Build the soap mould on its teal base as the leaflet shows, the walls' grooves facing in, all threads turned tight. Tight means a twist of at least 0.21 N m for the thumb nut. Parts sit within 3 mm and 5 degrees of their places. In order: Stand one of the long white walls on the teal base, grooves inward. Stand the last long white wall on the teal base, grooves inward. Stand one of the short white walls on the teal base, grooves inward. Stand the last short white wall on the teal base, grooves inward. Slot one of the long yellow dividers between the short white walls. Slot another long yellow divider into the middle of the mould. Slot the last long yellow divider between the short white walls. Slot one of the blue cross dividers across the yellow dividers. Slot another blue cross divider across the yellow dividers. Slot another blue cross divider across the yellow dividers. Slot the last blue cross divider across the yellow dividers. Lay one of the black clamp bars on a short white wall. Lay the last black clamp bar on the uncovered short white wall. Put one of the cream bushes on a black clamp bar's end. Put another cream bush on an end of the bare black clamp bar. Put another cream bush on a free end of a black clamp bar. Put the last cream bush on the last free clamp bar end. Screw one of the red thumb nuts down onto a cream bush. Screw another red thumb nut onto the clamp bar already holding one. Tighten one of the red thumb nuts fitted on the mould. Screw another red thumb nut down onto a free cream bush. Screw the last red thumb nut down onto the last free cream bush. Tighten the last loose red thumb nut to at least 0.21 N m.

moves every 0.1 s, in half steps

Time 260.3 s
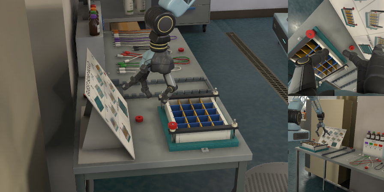C527 R505679594496600503414495551042t500466676i530619662m500532678r470619662e590535626

R478502538500406500500r500503497
R479502536500406500500
R481504535500408500500r500507494
R481506535500408500500
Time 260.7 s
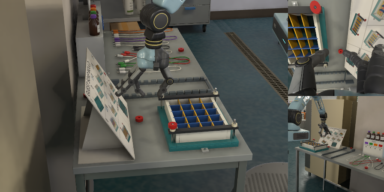C527 R500679601495600500401495488042t500466676i530619662m500532678r470618663e582533639

R480510533500406500500r500508493
R480512533501406498500r500503497
R481514531501408498500
R482516529498408499500
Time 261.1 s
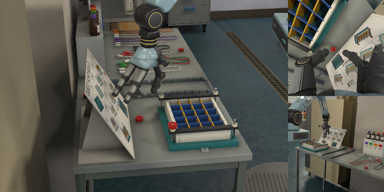C527 R497681608497600497429496430042t500466676i530619662m500532678r470624657e574535652

R482522529498408499500e461524559
R482524529500406500500
R483530527500406500500
R483538527500410500500
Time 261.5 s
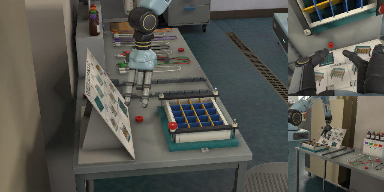C527 R494686613500600496487496401042t500466676i530619662m500532678r470625657e566541664

R482556529500424500500
R483572527500442500500
R491582520500468500500
R491578514
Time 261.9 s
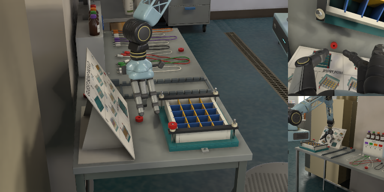C527 R491697618502600496527495404042t500466676i530619662m500532678r470625657e558552671

R497560507
R499540502499500502500
R500518500
hold
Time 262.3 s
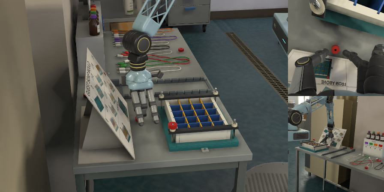C527 R490709619502600495529495405042t500466676i530619662m500532678r470625657e555558670

R502500501
hold
hold
hold
R499508502
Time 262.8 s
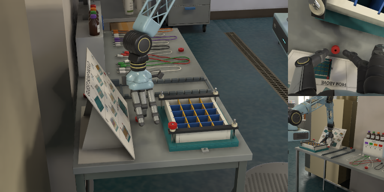C527 R490709619501600495529495404042t500466676i530619662m500532678r470625657e555557670

R497518501
R497524501
R498522499500502500500
R500514500
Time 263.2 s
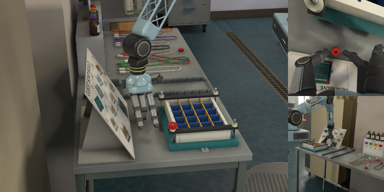C527 R490713619502600495529495404042t500466676i530619662m500532678r470625657e554560670

R502510501
hold
R500502500
hold
hold
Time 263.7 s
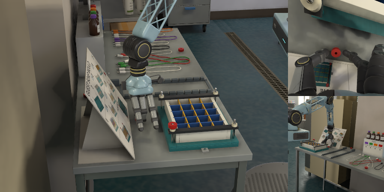C527 R490714619501600496528495404042t500466676i530619662m500532678r470625657e553561669

hold
Rt500503500m500497500
Rt500504500m500496500
Rt500504500m500496500
Rt500504500m500496500
Rt500504500m500496500
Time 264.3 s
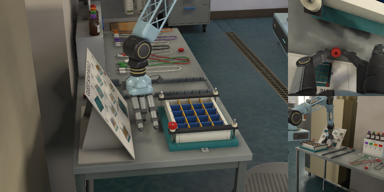C527 R490714619501600496528495404034t500470675i530619662m500527678r470625657e553561669

Rt500504500m500496500
Rt500504500m500496500
Rt500501500m500496500
Rt500504499i500505496m500493498r500498502
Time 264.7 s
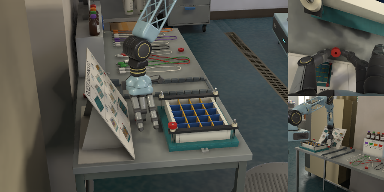C527 R490714619501600496528495404029t500472676i530619662m500524678r470625657e553561669

Rt500509497i500501499m500485495r500493506
Rt500514495i500496503m500479491
Ri500493506m500480492r500492506
R500492500t500515496i500494505m500480493r500492506
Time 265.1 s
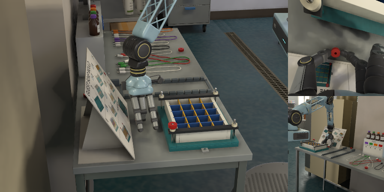C527 R490714619501600495528495404025t500473675i530613667m500522677r470617664e553561669

R502480501i500496503r500492506
R505458498i500496503r500492505
R511436496t500513495m500479492r500492505
R524414487500490500500i500498501r500492505
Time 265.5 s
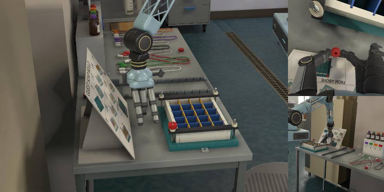C527 R491705618501600495529495404025t500474675i530609670m500523678r470607670e556556670

R546402477500474500500r500492505
R569406466501454498500r500492504
R588422457501442498500t500513496i500497502
R603446449501434498500i500496503r500496502
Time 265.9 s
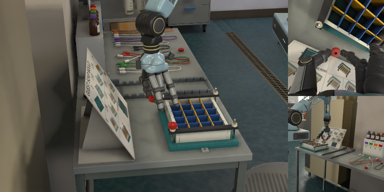C527 R503689613502600496553495415025t500474675i530607670m500523678r470598675e564542672

R612464444501434498500i500496502r500496502
R617480442501434498500i500499500
R617490442501436498500i500503498
R618496441499438497500
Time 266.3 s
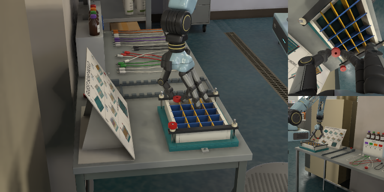C527 R528684600504600498588496452025t500474675i530602674m500523678r470595676e571534670

R621498440499440497500
R624500439501446498500
R626502438500452500500
R624504439500456500500
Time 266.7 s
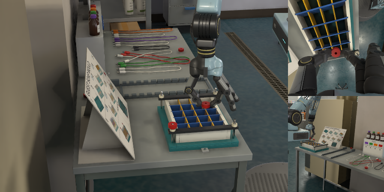C527 R553684587504600499599496487025t500474675i530606672m500523678r470595677e575530663

R617504444501456498500
R602506451499458497500
R582508461499462497500
R557510473498468499500
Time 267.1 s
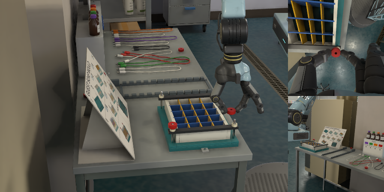C527 R572685578505600501599495515025t500474675i530606672m500523678r470595677e579530655

R532510484500476500500
R515508492500486500500
hold
hold
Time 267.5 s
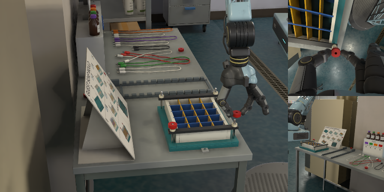C527 R575687577505600501597495524025t500474675i530606672m500523678r470595677e578531652

hold
hold
hold
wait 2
R500502500
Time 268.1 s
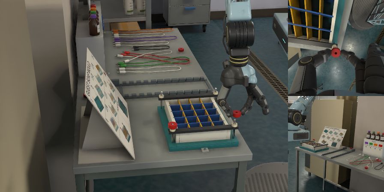C527 R575687577505600501597495523025t500474675i530606672m500523678r470595677e578531652

R498504499
R496506498
R494508499498500499500
R496508500
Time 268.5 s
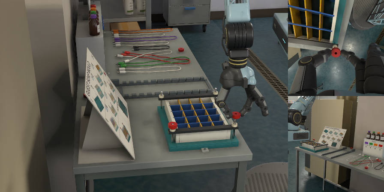C527 R574688576505600501597495523025t500474675i530606672m500523678r470595677e578532652

R497508501
R500508500
hold
R500506500
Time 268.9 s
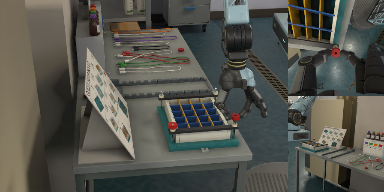C527 R574689576505600500597495523025t500474675i530606672m500523678r470595677e577533651

R501506503
R502508501
R500508500
R500510500
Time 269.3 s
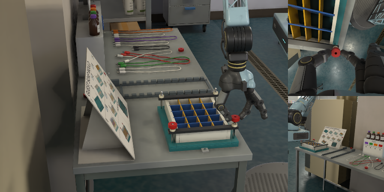C527 R574691576505600501597495523025t500474675i530606672m500523678r470595677e576534651

R500510500
R502508501
R502506501
hold
hold
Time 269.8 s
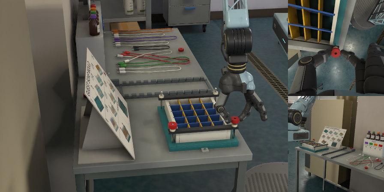C527 R574692576505600500597495523025t500474675i530606672m500522677r470595677e576535650

R502502501500528500500
R502502501503558499500
R502502501503586499500
R502502501501602498500
